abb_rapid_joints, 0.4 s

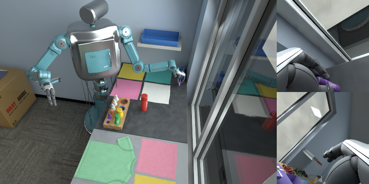R joints 14 50 2 122 26 -40 29, 558 -350 383, 74 7 -67, 66 6 74, 96, tips 15 -12 123, 21 106 124, 4 106 125. L joints 30 9 65 83 -31 -67 20, 320 673 70, 0 0 -100, -6 -100 0, 10, tips 16 -34 124, 21 -58 125, 4 -60 125. Torso joints 357. Base. Camera 1444 -196 1193, -68 28 -68, 36 93 2
T_ROB_R: MoveAbsJ [14.3,49.7,2.3,122.0,25.8,-40.3,28.7], vmax, fine, tool0;
T_ROB_R: g_MoveTo 96.0;
T_ROB_R: Set_thumb [15.1,-12.1,123.1];
T_ROB_R: Set_index [21.2,105.7,124.2];
T_ROB_R: Set_middle [4.1,106.3,125.3];
T_ROB_L: MoveAbsJ [29.9,9.3,65.1,83.4,-31.1,-66.6,20.0], vmax, fine, tool0;
T_ROB_L: g_MoveTo 10.2;
T_ROB_L: Set_thumb [15.5,-33.9,124.3];
T_ROB_L: Set_index [20.8,-58.3,124.7];
T_ROB_L: Set_middle [3.7,-59.9,124.7];
Set_torso [357.1];
Set_base [0.0,0.0,0.0];

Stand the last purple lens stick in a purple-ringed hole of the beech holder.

T_ROB_R: Set_thumb [15.0,-12.0,123.1];
T_ROB_R: Set_index [21.2,105.6,124.3];
T_ROB_L: MoveAbsJ [30.4,4.7,61.1,89.2,-30.4,-69.5,16.4], vmax, fine, tool0;
T_ROB_L: g_MoveTo 0.0;
T_ROB_L: Set_thumb [16.4,-41.8,122.3];
T_ROB_L: Set_index [20.4,-53.8,123.3];
T_ROB_L: Set_middle [4.0,-57.6,123.8];
Set_base [-0.1,0.0,0.0];
